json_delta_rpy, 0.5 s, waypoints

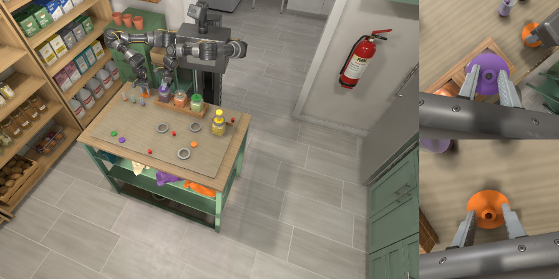R 357 -378 35, -1 0 -100, -13 -99 0, 42. L 399 -204 165, 19 -32 -93, -87 -50 0, 31. Base. Camera 1609 432 1341, -58 -15 -80, -24 97 -1

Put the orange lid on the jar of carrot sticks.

{"right": {"position": {"x": 0.0, "y": -0.2, "z": -0.6}, "rotation": {"roll": 0.1, "pitch": -0.4, "yaw": 0.0}, "grip": 0.13}, "left": {"position": {"x": 13.6, "y": 20.9, "z": 59.3}, "rotation": {"roll": 2.7, "pitch": 1.5, "yaw": 11.5}}}
